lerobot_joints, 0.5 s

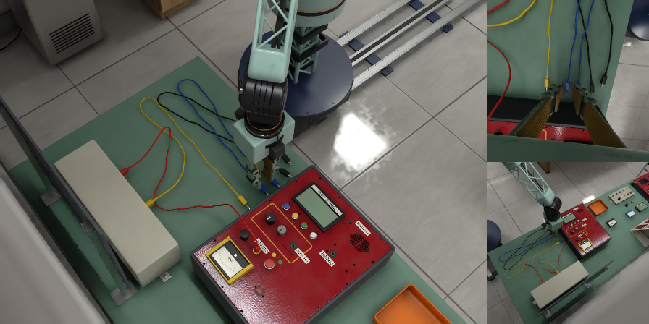R joints -40 50 91 2 37 -49, 690 558 64, 0 4 -100, -100 5 0, 28. Torso joints 156. Base. Camera 1180 1069 1356, -32 -39 -87, -78 63 1
{"j1.pos": -39.7, "j2.pos": 50.4, "j3.pos": 91.5, "j4.pos": 2.3, "j5.pos": 36.7, "j6.pos": -49.5, "grip.pos": 16, "t1.pos": 156.2, "forward.pos": 0.0, "left.pos": 0.0, "turn_left.pos": 0.0}

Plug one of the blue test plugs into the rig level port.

{"j1.pos": -39.6, "j2.pos": 51.4, "j3.pos": 91.3, "j4.pos": 2.5, "j5.pos": 35.8, "j6.pos": -50.1, "grip.pos": 14, "t1.pos": 156.1, "forward.pos": -0.1, "left.pos": 0.0, "turn_left.pos": 0.0}
